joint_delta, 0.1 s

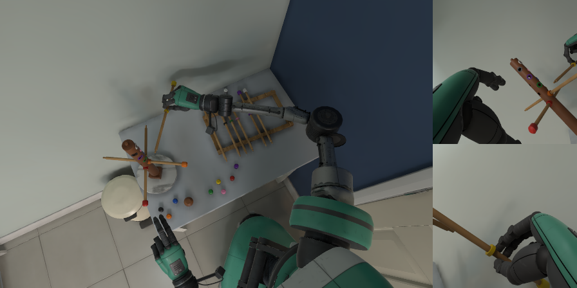R joints 31 78 -30 91 31 0 46, 641 -447 229, 73 9 -68, 67 11 73, 7, tips 15 35 124, 23 57 126, 6 57 125, -10 41 61, -20 39 55. L joints 26 38 -45 131 -21 -23 49, 474 -36 251, 73 -51 -47, -28 41 -87, 96, tips 15 12 123, 23 -106 124, 6 -106 125, -10 -40 66, -22 -39 60. Torso joints 229. Base. Camera 309 -77 1079, 12 -32 -94, -94 -33 -1

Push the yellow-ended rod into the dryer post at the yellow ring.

R484425567485469468465493t501504499i501499500m500499499r500500500l501500500 L500500500500500501500500t500500500i499500500m500500500r500500500l501500500 B500500500
